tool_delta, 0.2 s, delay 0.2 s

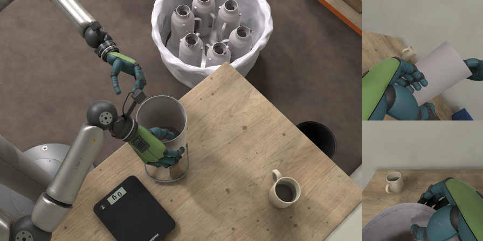R -24 1068 346, 56 77 31, 49 -1 -87, 34, tips 15 22 124, 21 71 126, 4 71 125, -13 72 122, -27 74 109. L -169 1127 530, 1 0 -100, -100 1 -1, 32, tips 15 -23 124, 21 -70 125, 4 -71 125, -12 -71 122, -28 -73 109. Camera 2232, -1 93 36, 100 1 0

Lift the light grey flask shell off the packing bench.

R499499500500500500486t500507500i500490500m500492500r500490500l500492500 L500500500500500500501t500501500i500500501m500501501r500499500l500500500
